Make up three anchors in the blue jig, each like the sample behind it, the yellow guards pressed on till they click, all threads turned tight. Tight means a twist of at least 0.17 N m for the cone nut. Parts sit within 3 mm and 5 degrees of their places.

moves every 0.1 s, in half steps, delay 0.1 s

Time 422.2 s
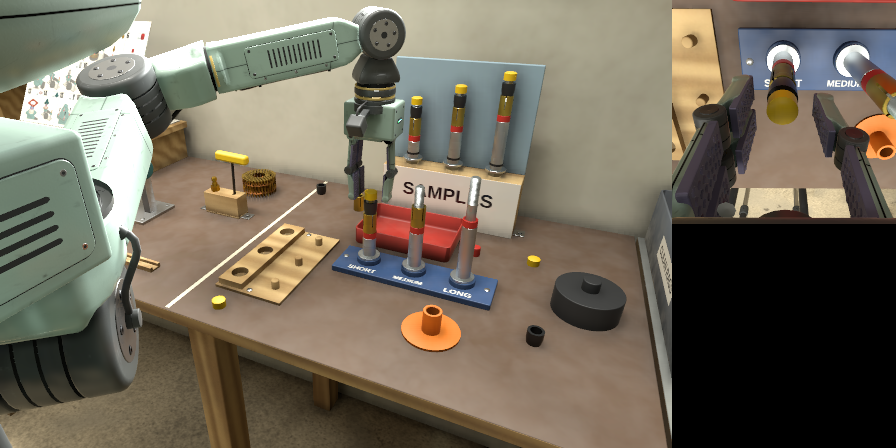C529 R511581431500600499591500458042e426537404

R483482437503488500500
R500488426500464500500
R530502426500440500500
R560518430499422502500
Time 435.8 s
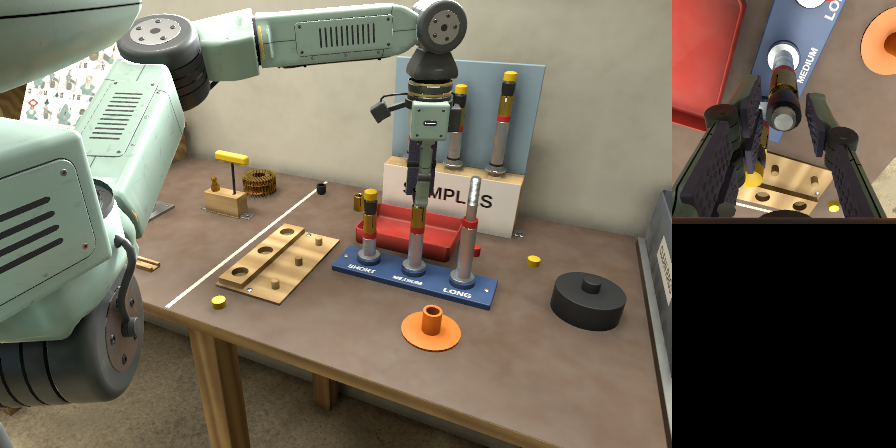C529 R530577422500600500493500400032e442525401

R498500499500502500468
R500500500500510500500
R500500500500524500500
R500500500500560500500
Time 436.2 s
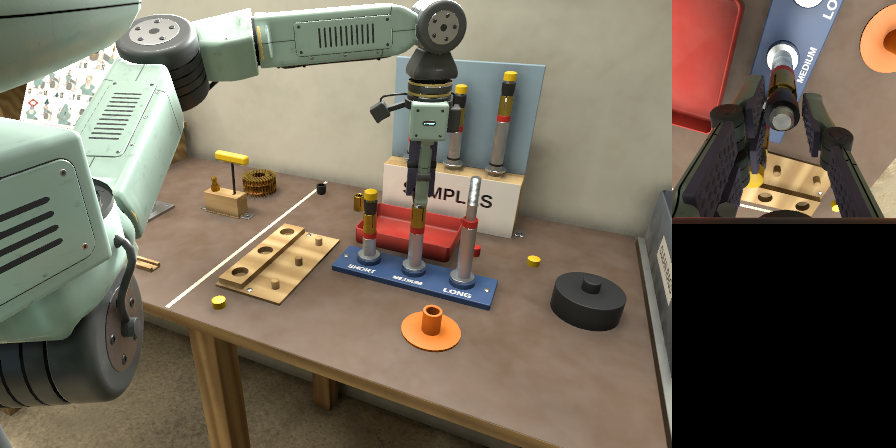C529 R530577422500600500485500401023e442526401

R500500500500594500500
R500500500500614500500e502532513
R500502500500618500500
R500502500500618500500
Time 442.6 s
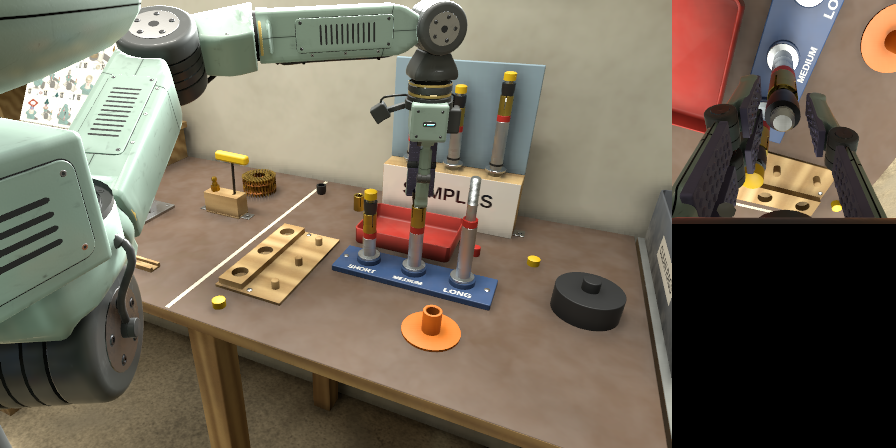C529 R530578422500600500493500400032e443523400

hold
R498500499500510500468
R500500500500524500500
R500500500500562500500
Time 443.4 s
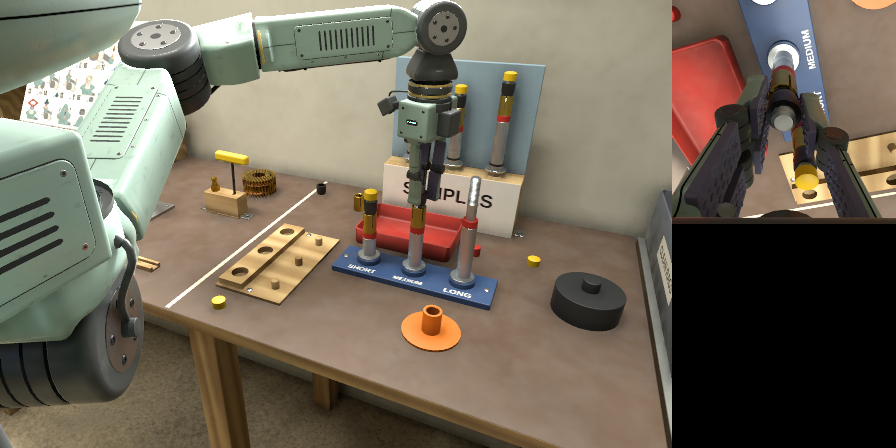C529 R530578422500600500420500439022e442529402

R500504500500628500500
R500506500499628502500
R502506501499626502500
R502506501499628502500
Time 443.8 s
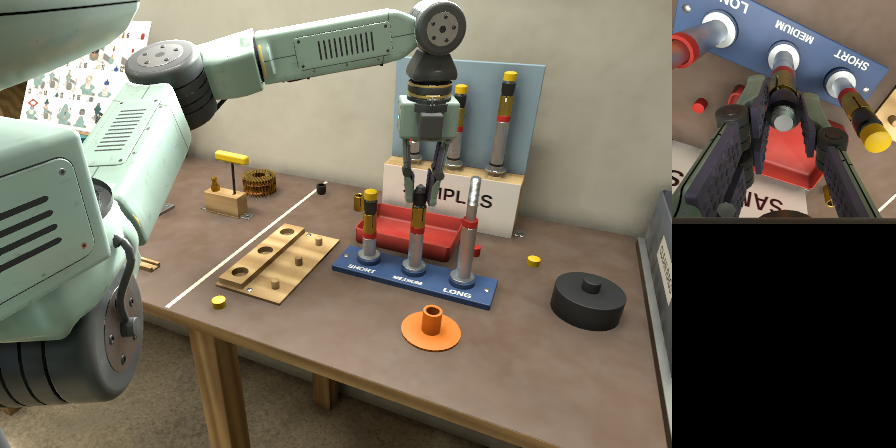C529 R530578422500600501403500524022e443534404

R500508500497628500500
R501508498498630499500
R501510498500628500500e496508502
R503510500499628502500
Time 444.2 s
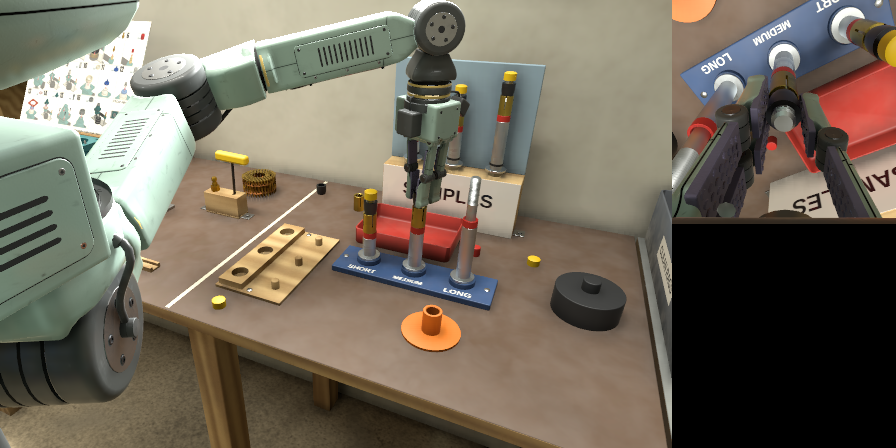C529 R530578422500600501458499591022e443537405

R502510501499630502500
R502510501499628502500e500512503
R501510498499628502500e497492497
R501510498499626502500e498494499
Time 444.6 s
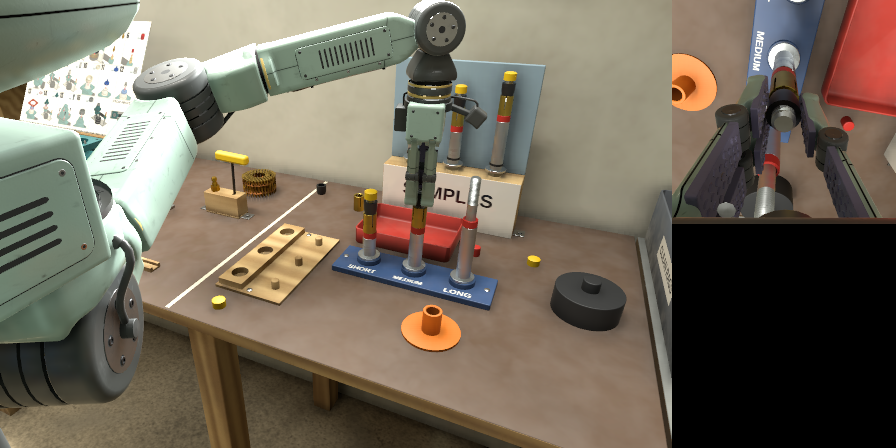C529 R530578422500600501545499589022e444538405

R500508500499628502500
R500508500497626500500e497502500
R500508500499626502500e501494498
R501508498499630502500e500502500
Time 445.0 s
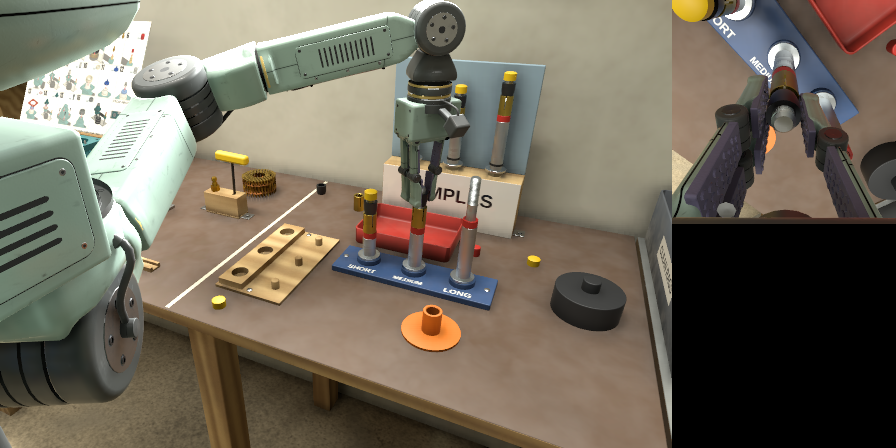C529 R530578422500600500598500521022e443537405

R501508498499630502500
R500508500499630502500e498498499
R500508500500626500500e500496500
R500508500500626500500e496506502
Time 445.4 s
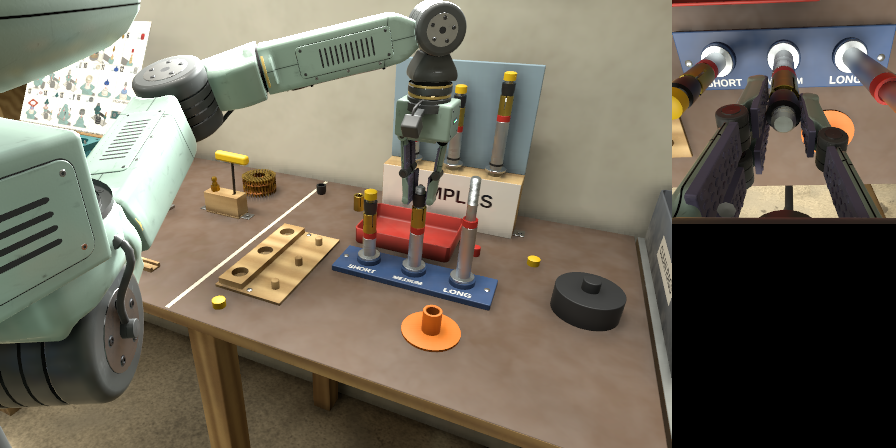C529 R530578422500600501577500436022e443537405

R500508500499618502500
R500508500499576502500
hold
R500508500500506500500
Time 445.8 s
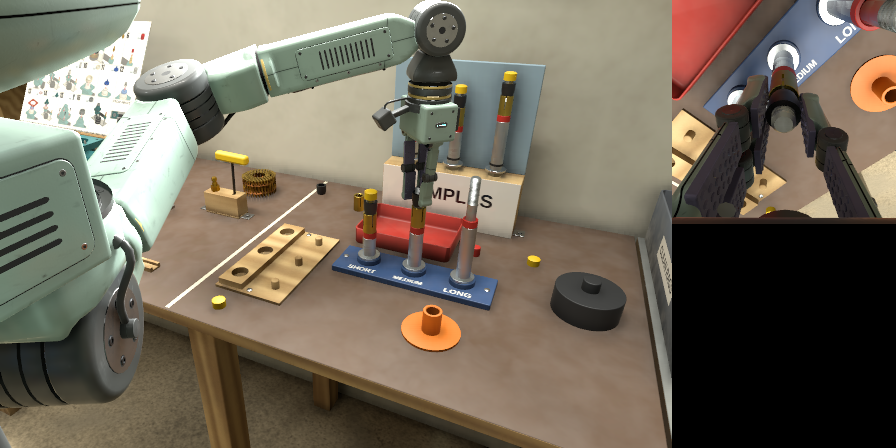C529 R530578422500600501531501405022e444539406

hold
hold
R502504501500490500510
R500502500500474500500
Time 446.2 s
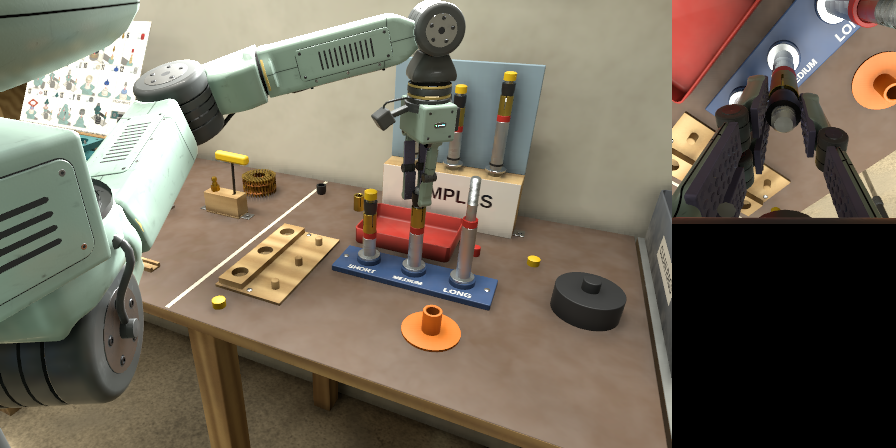C529 R530578422500600501531501405022e444539406

R501500498500438500500
R501498498500404500500
R500498500500386500500
R499500502500382500500
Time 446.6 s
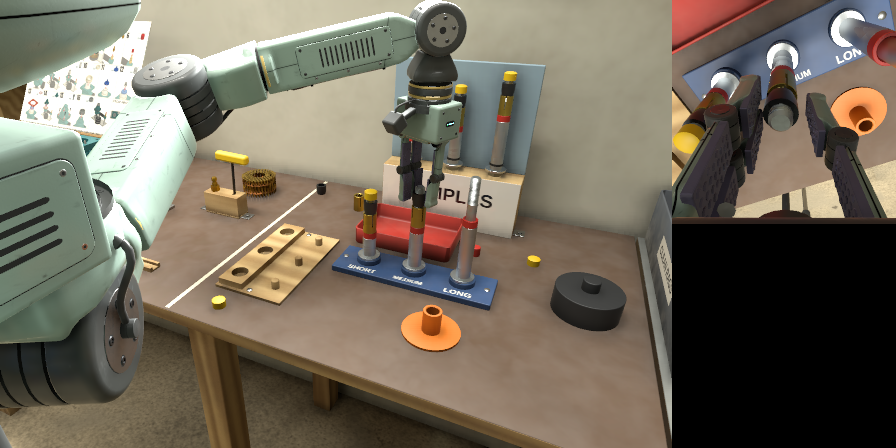C529 R530578422500600500578500438032e443536405

R500500500500382500500
R500500500501380498500
R500500500501382498500
R500500500500380500500
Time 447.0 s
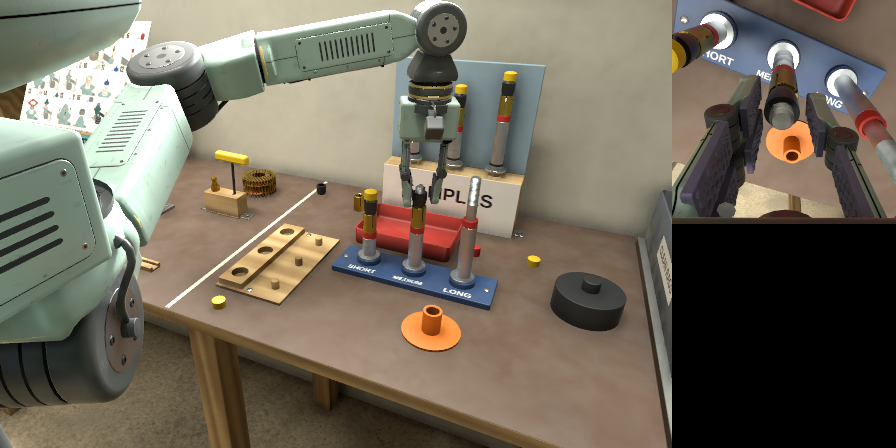C529 R530578422500600500599500516032e443532404

R500500500500380500500
R500500500500382500500
R499500502501382498500e497486495
R500500500501382498500e498496499
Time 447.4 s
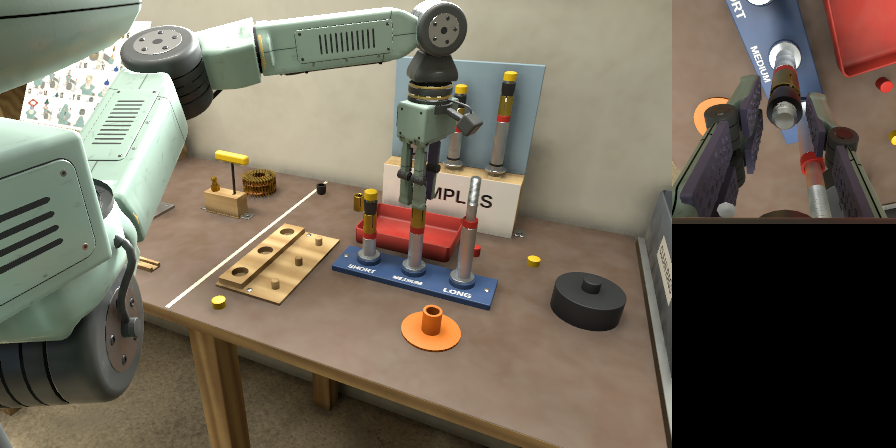C529 R530578422500600500555500584032e442528402

R500500500500382500500
R500500500500384500500e502504501
R500500500500382500500
R500502500500382500500e500494497
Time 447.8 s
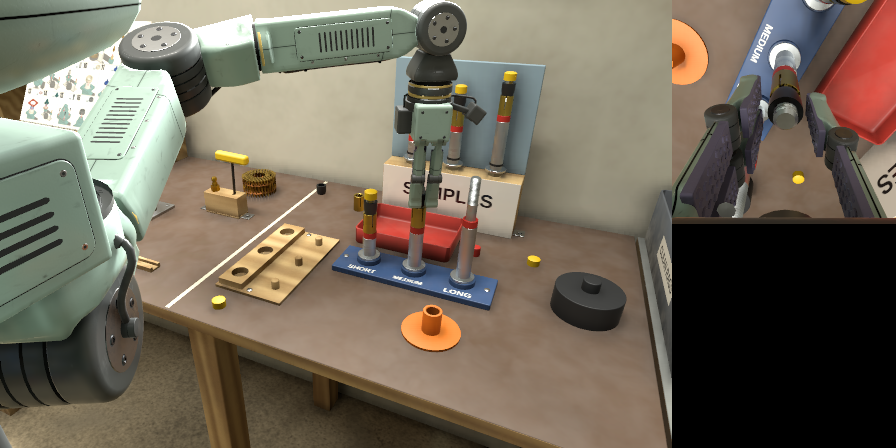C529 R530578422500600500474500597032e442528402

R500498500502382501500e500500500
R500498500500382500500
R500502500501382498500e497506503
R499500502501384498500e499506504
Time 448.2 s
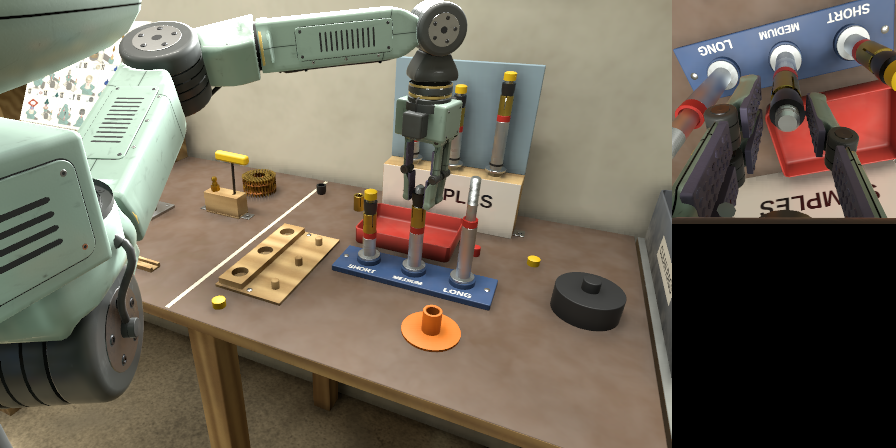C529 R530578422500600500411500546032e442527402

R501500498500382500500
R500500500500380500500e501496498
R500500500500382500500e500502500
R500500500500382500500
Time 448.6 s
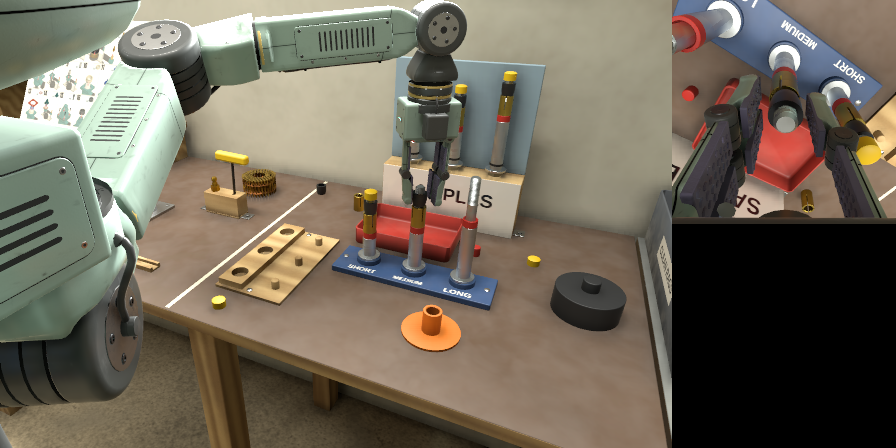C529 R530578422500600500406500466032e442527402

R500500500500380500500e502502501
R501500498500380500500e502504501
R500502500500382500500
R499500502502390501500
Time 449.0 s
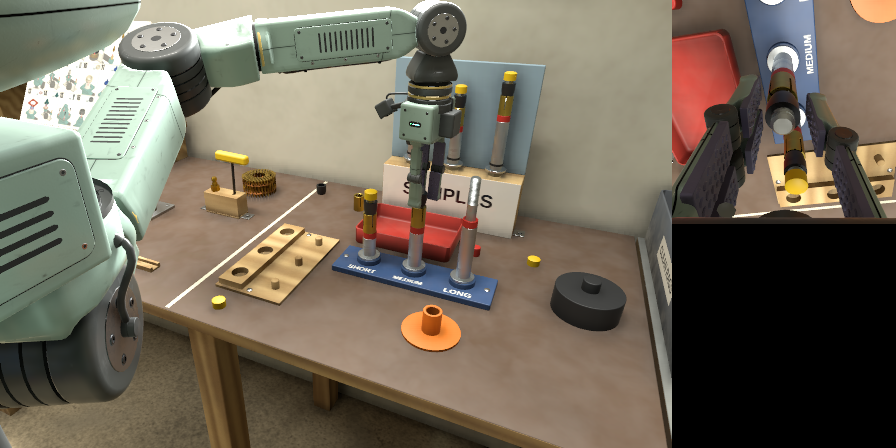C529 R530578422500600500462500407032e442527402

R500498500500426500500
hold
hold
hold
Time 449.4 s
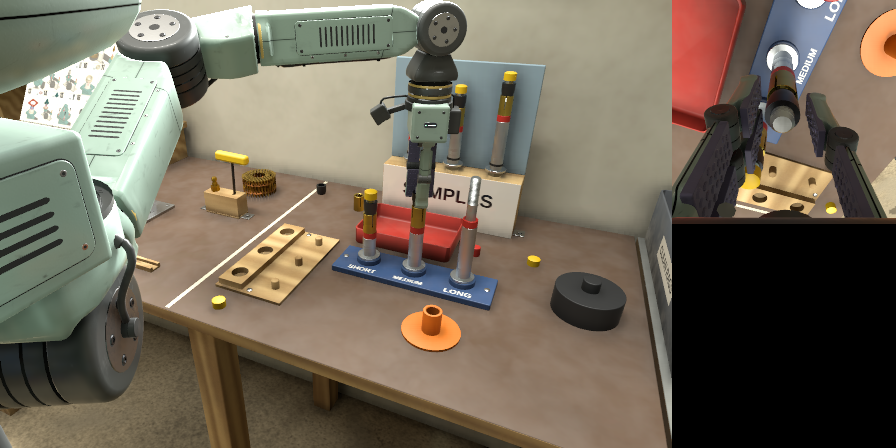C529 R530578422500600500494500400032e442524400

R500500500500510500468
R500500500500524500500
R500500500500560500500
R500500500500594500500
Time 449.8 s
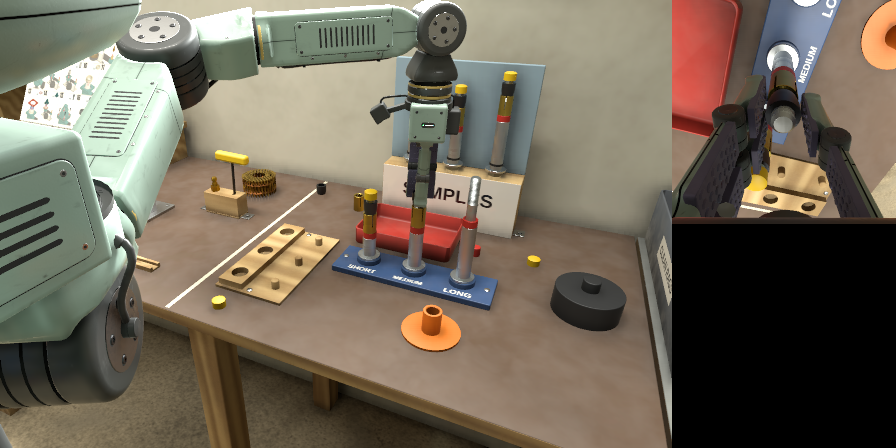C529 R530578422500600500475500403023e442525401

R500500500500614500500
R501502498500618500500
R501502498500620500500e502532513
R500502500500618500500
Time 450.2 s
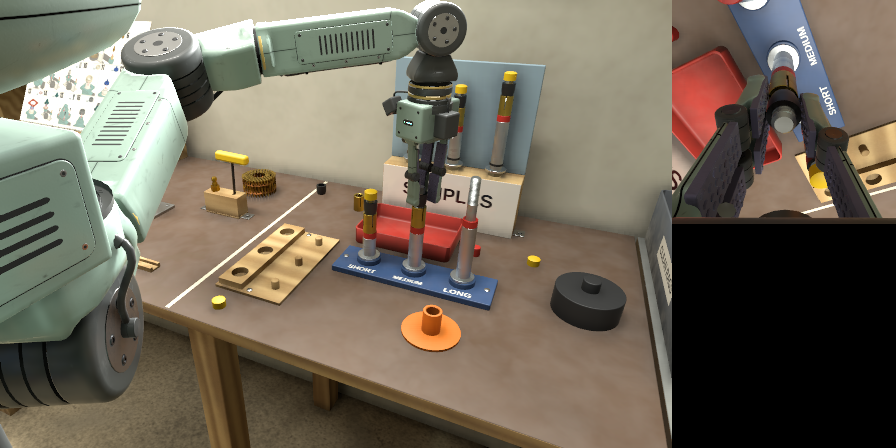C529 R530578422500600500412500453022e443531403

R500504500498616499500
R500504500498618499500
R500504500498618499500
R501506498500618500500
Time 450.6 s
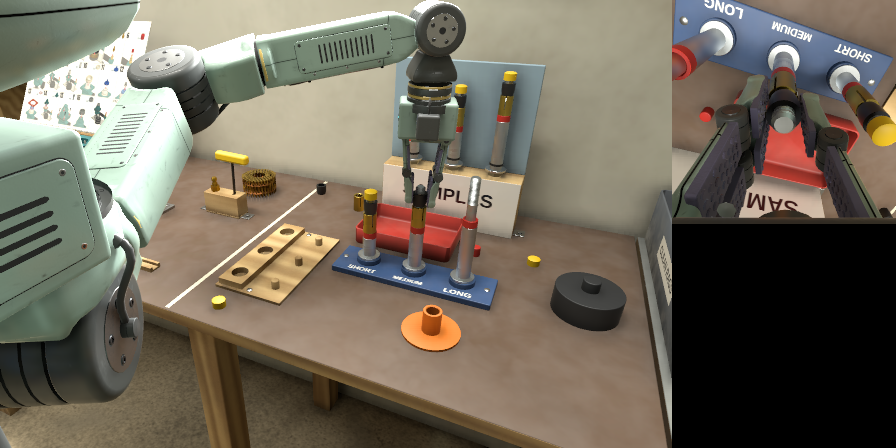C529 R530578422500600500406500533022e443535405

R503506500500618500500
R503506500498620499500e500510503
R502508501497618500500e497500500
R500508500497620500500
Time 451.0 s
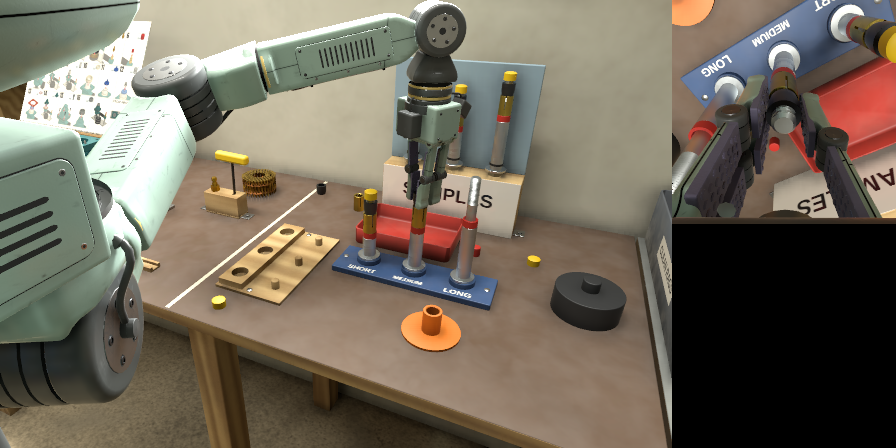C529 R530578422500600501461499592022e443537405

R501508498499618502500
R501508498499618502500e500504500
R501508498499618502500e497494497
R500508500497618500500e497502500
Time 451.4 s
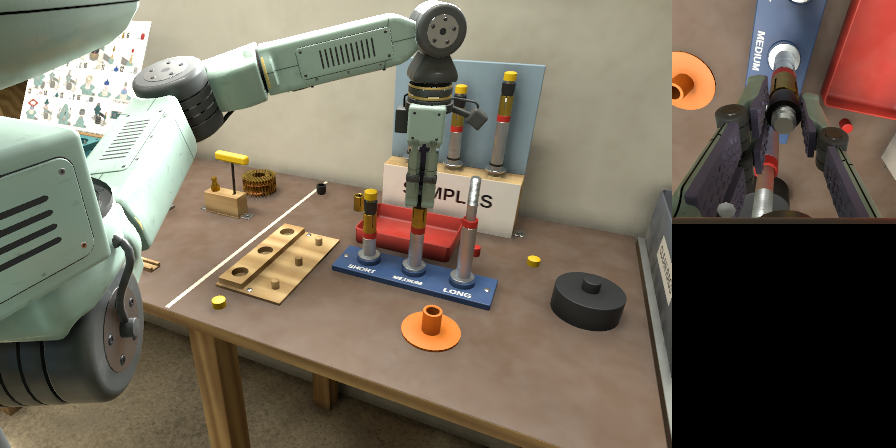C529 R530578422500600501541499591022e443537405

R500508500497620500500
R500508500497618500500e499504502
R501508498499618502500e501494498
R501506498500618500500
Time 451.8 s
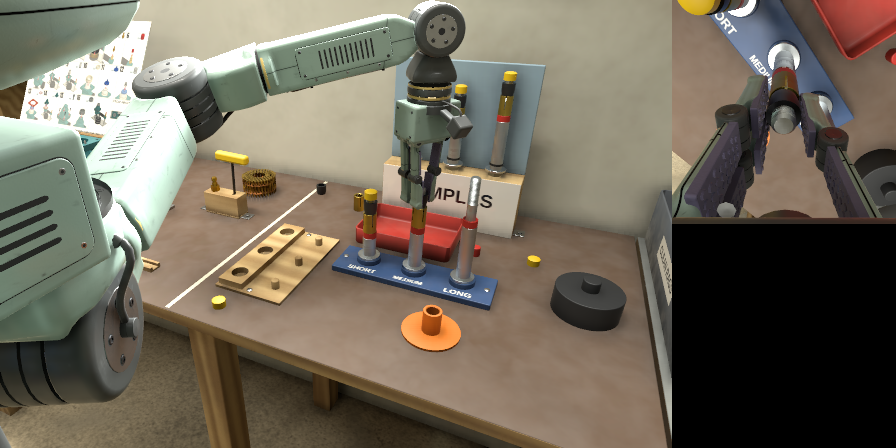C529 R530579422500600500595500530022e443537405

R501506498500618500500
R500506500499618502500e498496499
R500506500499620502500
R500506500499618502500e497504500
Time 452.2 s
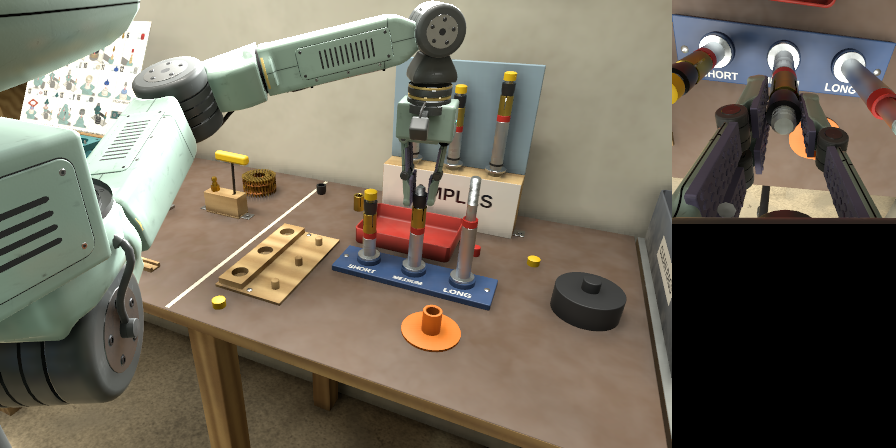C529 R530579422500600501586500449022e443538405

R500506500499618502500
R500506500499612502500
R500506500500572500500
R500506500500532500500
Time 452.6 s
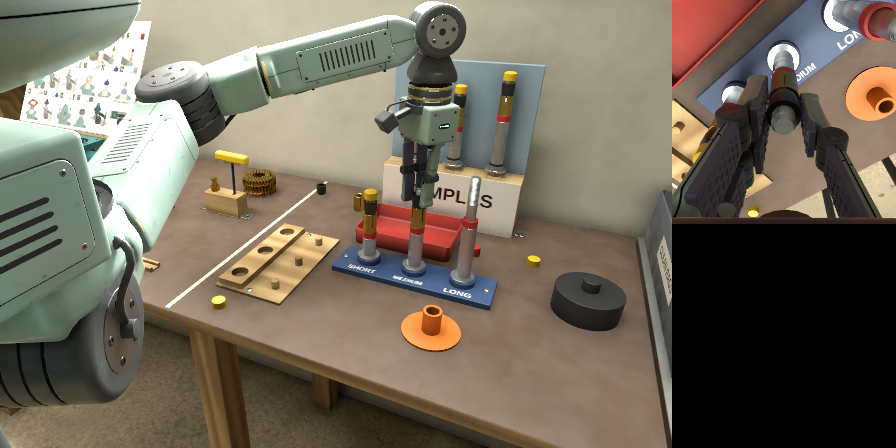C529 R530579422500600501532501405022e444540406

hold
hold
R500502500500490500510
R500500500500476500500
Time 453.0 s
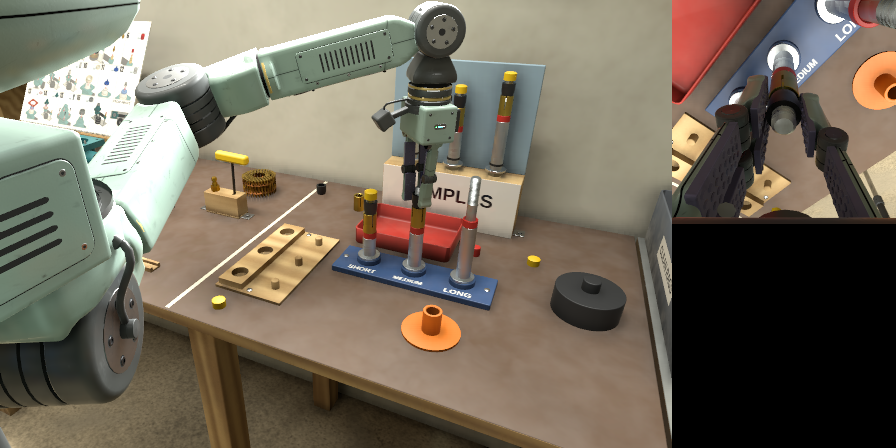C529 R530579422500600501531501405022e444540406

R500500500500444500500
R500500500500412500500
R500500500500394500500
R501500498500394500500
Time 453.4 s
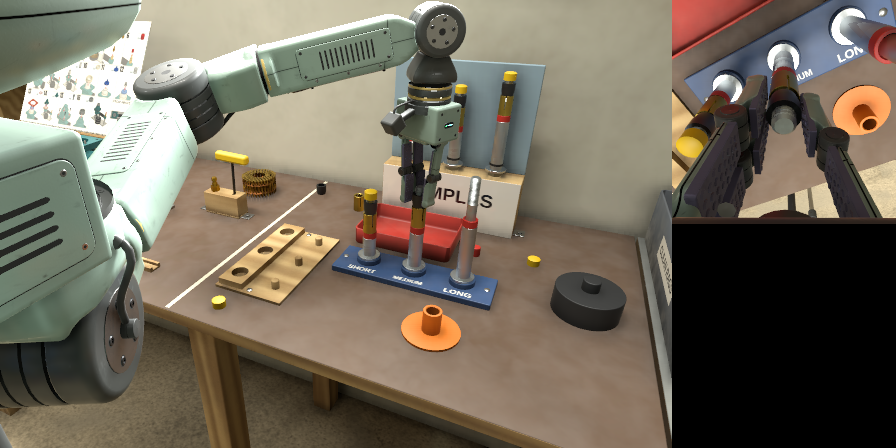C529 R530579422500600500575500434028e443538405

R500500500501392498500
R500500500501392498500
R500500500500392500500
R500498500500392500500
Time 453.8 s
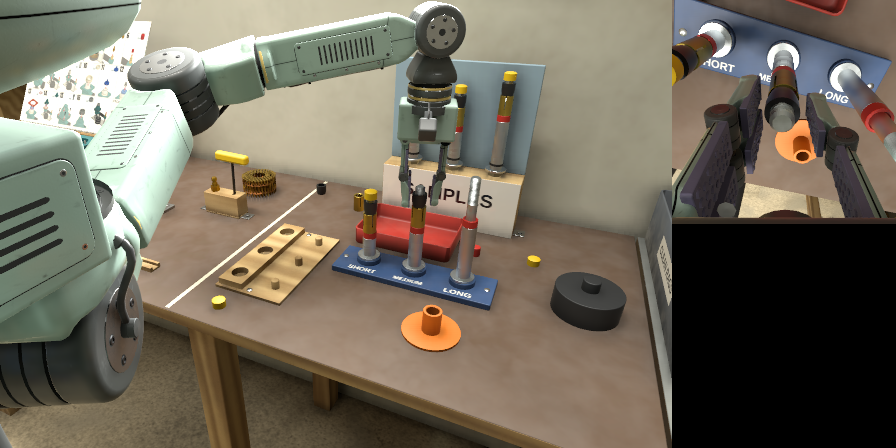C529 R530579422500600500600500504032e443534404

R500498500500394500500
R500500500500392500500
R500500500500390500500
R500500500501392498500e496470489
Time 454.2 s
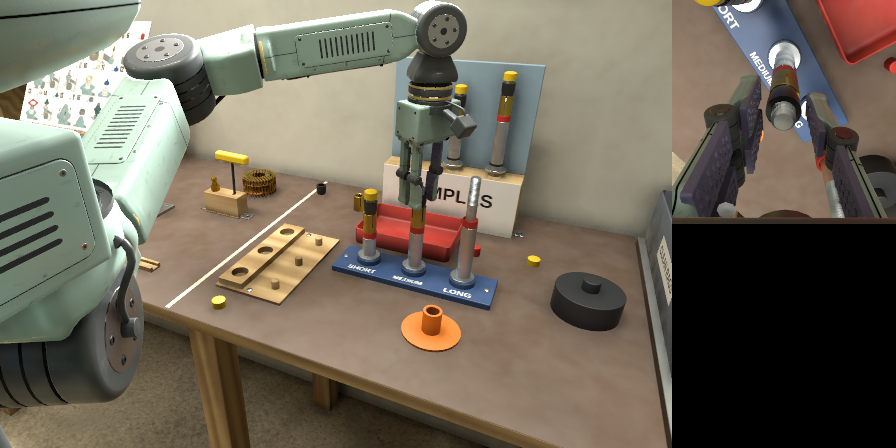C529 R530579422500600500570500571032e443530403

R499500502501392498500e497484495
R500500500500394500500e500500500
R500502500500392500500
R500500500500392500500e500500500
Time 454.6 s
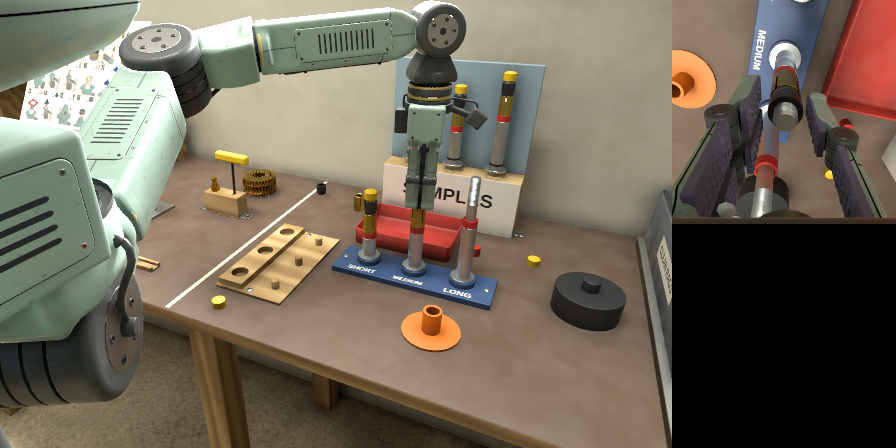C529 R530579422500600500502500600032e442527402

R500498500500394500500e499504502
R500500500500394500500
R500502500502394501500e498498499
R500500500502400501500e499506502
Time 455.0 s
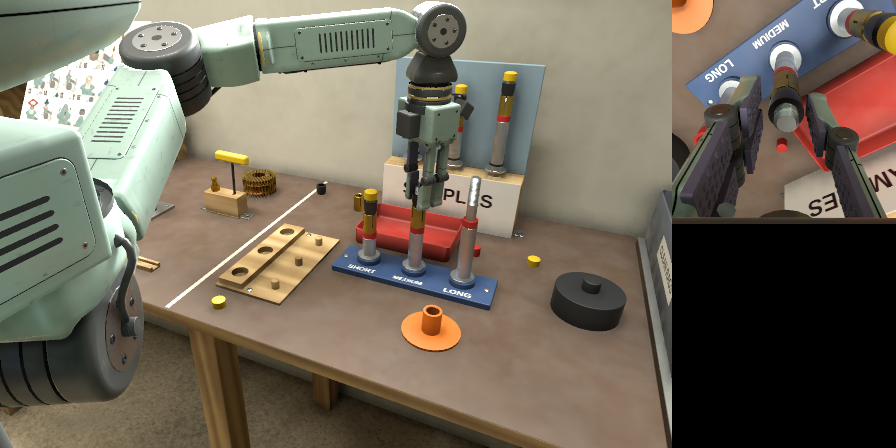C529 R530579422500600500433500574032e442527402

R500500500500436500500
R500500500500474500500
hold
R500500500
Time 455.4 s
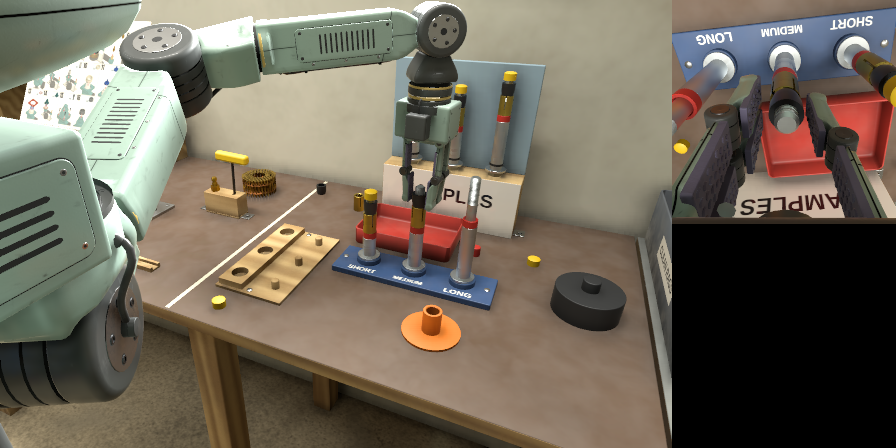C529 R530579422500600500415500552032e442528402

R500500500500502500468
R500500500500508500500
R500500500500524500500
R500500500500560500500
R500500500500594500500
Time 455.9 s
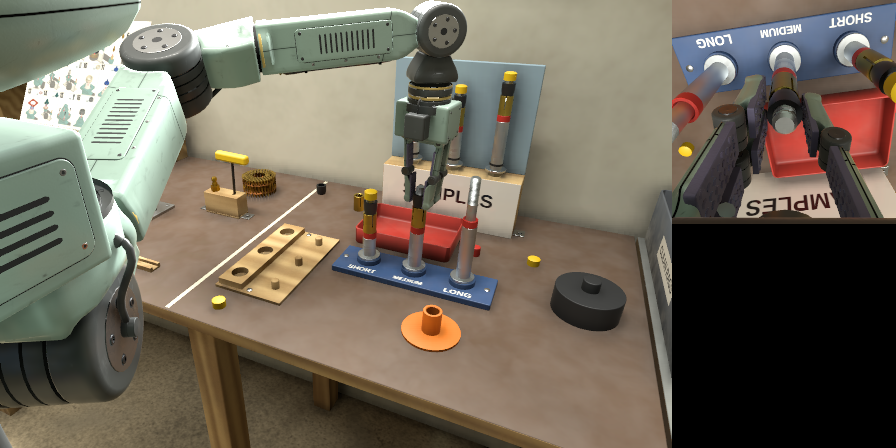C529 R530579422500600500422500562022e442529403

R500502500500612500500
R500502500500616500500
R500504500498618499500
R502504501497616500500
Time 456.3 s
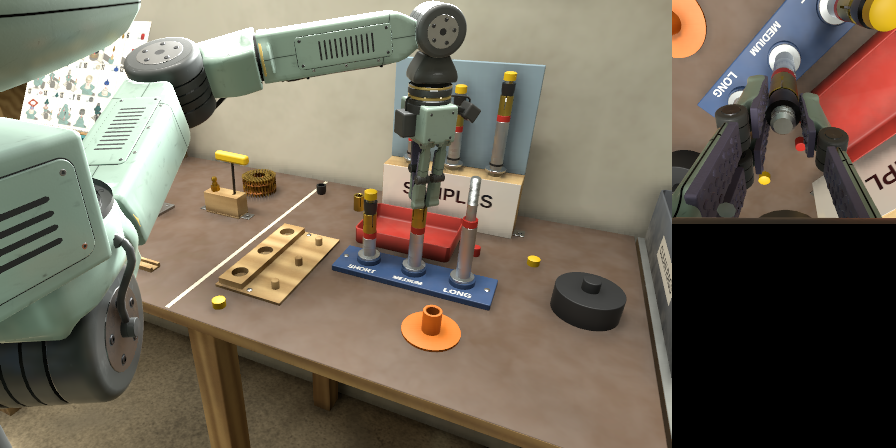C529 R530579422500600501488499599022e443534404

R503506500499618502500
R501506498500616500500
R501506498498618499500
R500506500497616500500e497504500
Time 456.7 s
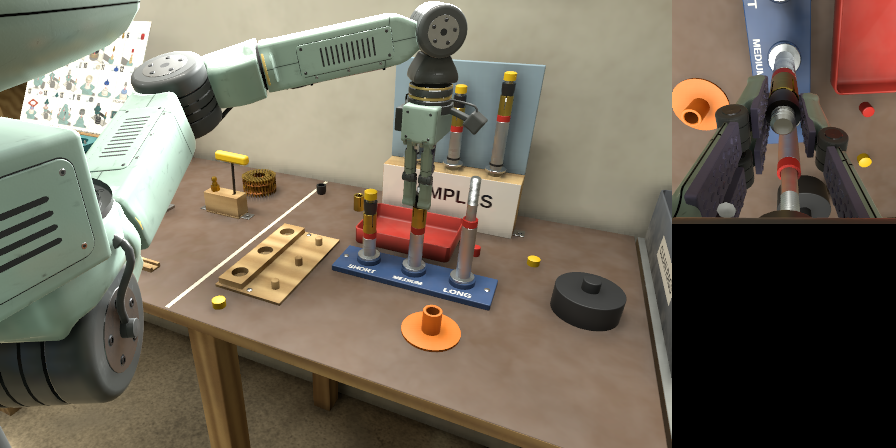C529 R530579422500600501564499576022e443538406

R501506498497618500500
R501506498500618500500
R500506500500618500500
R500506500499618502500e498492499
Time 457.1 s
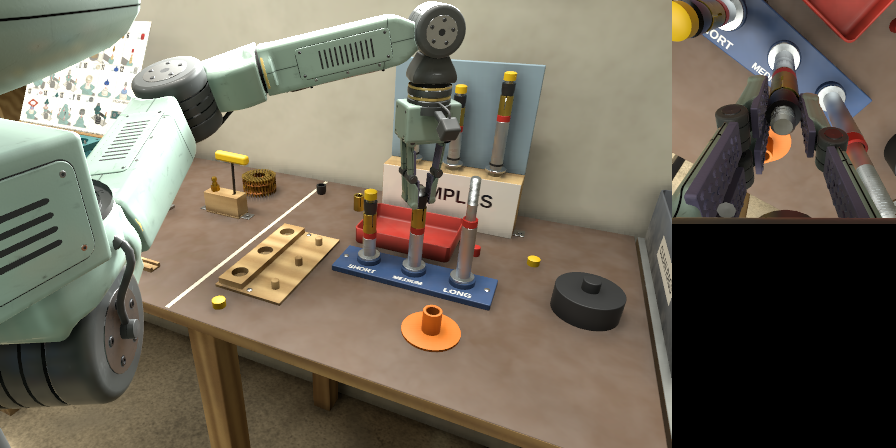C529 R530579422500600501600500506022e444539406

R501506498497620500500
R501504498499614502500e498498499
R502504501500602500500
R501504498500580500500
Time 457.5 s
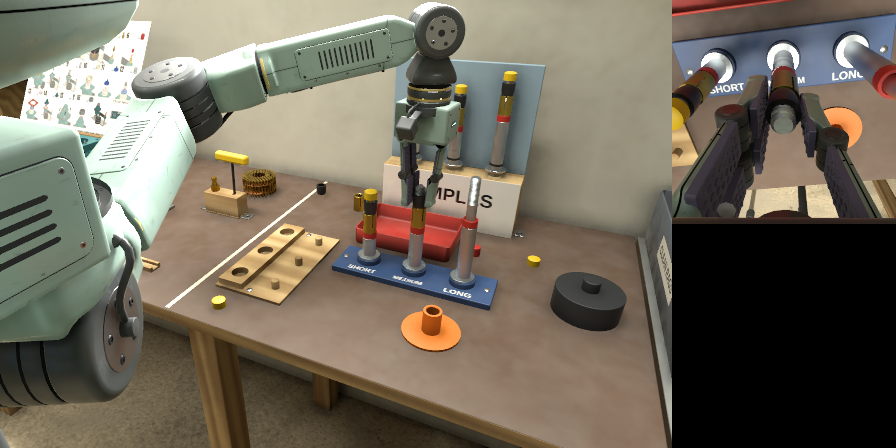C529 R530579422500600500579500439022e443538406

R501502498500560500500
R503502500500546500500
R503502500500528500500
hold
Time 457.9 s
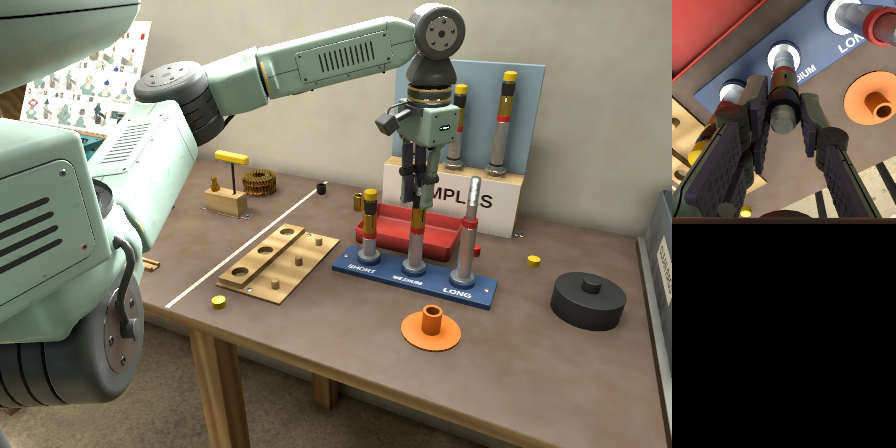C529 R530579422500600501542501409022e444540406

hold
R501502498498502499520
hold
hold
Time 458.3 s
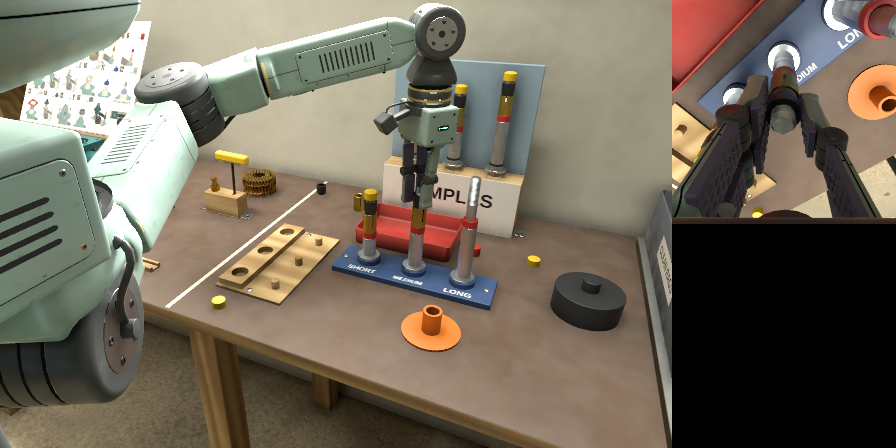C529 R530579422500600500540500408023e443540406

R500500500500500500500
hold
hold
R496498499
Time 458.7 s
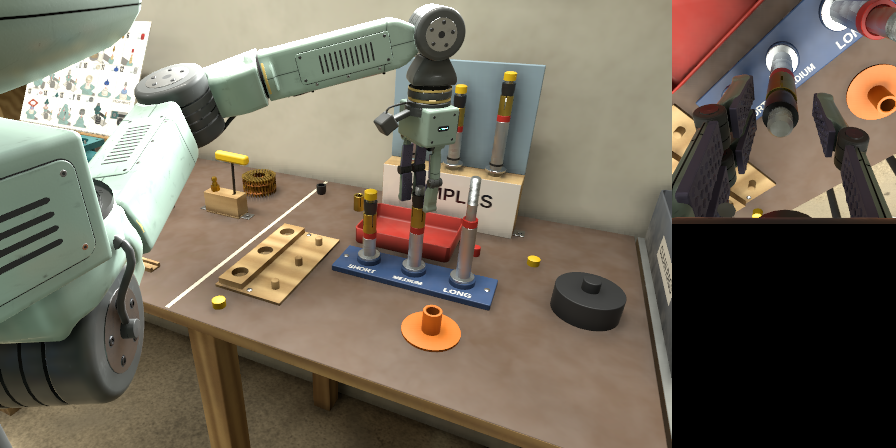C529 R530579422500600500540500408042e443540406

R474492491
R449484480
R424484471500492500500
R408494468500486500500
